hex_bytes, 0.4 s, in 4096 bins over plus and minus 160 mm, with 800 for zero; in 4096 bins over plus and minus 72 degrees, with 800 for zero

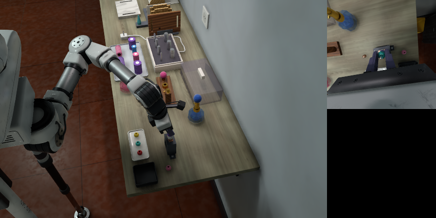R 2 893 668, 31 95 8, 24 0 -97, 20. Camera 1020, -2 76 65, 100 3 0

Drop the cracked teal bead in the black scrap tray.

852802706800800800E1F
